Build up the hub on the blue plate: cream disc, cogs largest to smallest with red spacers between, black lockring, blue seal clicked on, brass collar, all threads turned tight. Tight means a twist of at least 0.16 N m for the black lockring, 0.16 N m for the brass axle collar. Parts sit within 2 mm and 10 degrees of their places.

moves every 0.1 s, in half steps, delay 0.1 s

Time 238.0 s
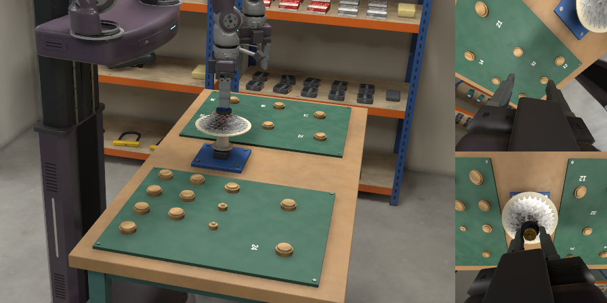C525 R505658668500600500505500600034e480535662 L525650723500600500403500474067e502527729

hold
hold
hold
R498500504502528499500
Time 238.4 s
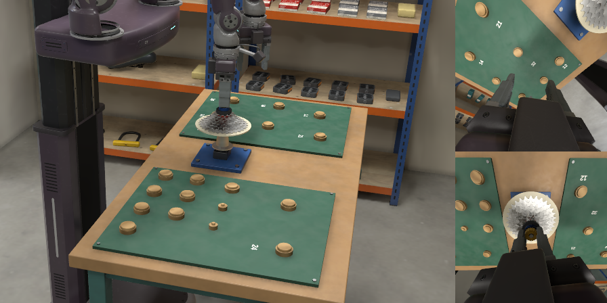C525 R505658668500600500505500600025e480535662 L525650723500600500403500474067e502527729

R498500504502572499500
R498500504500602500500
R498500504500612500500
R498500504502614499500
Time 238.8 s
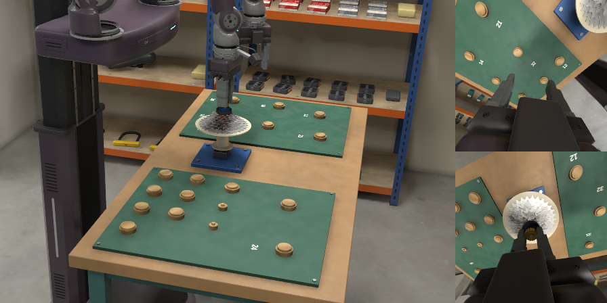C525 R505658668500600500546500589025e480535662 L525650723500600500403500474067e502527729

R498500504502612499500
R498500504502614499500
R498500504502614499500
R498500504503614500500
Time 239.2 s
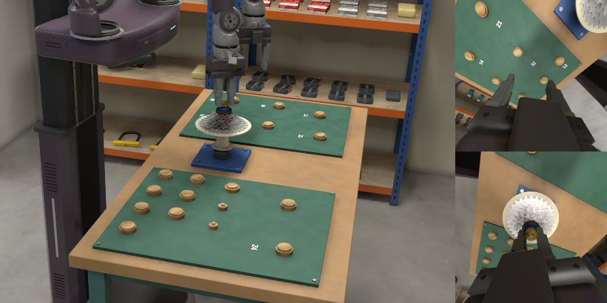C525 R505658668500600499599500516025e480535663 L525650723500600500403500474067e502527729

R500500503503612500500
R498500501500612500500
R498500501500612500500
R498500501502612499500
